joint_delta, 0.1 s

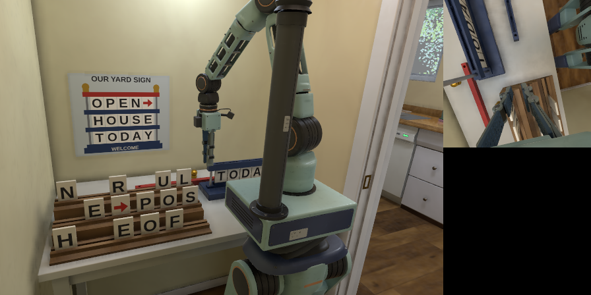R joints -21 12 0 128 -3 41 -67, 368 117 209, 0 -4 -100, -100 0 0, 24. Torso joints 433. Base. Camera -571 482 572, 87 -39 -30, -39 -92 6

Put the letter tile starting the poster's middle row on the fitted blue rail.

R449518534490515488572500 B500500500
